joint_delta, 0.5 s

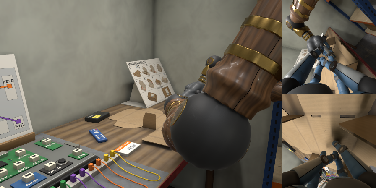R joints -18 7 36 99 22 -94 -157, 644 -260 42, 29 37 -88, -80 60 -1, 0, tips 0 26 161, 27 3 189, -1 35 190, -32 4 190. L joints 60 32 -115 98 99 -24 -1, 531 -173 126, 20 -95 -24, -95 -12 -29, 0, tips 0 -26 162, 32 -6 189, -1 -34 190, -19 -8 186. Torso joints 445. Base. Camera 92 731 401, 63 -75 -22, -77 -64 1

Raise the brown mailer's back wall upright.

R501499501493500502499500t500502499i535508503m500498500r500500500 L493504495494513515490500t500499499i500500500m500501500r473499505 T499 B500500500
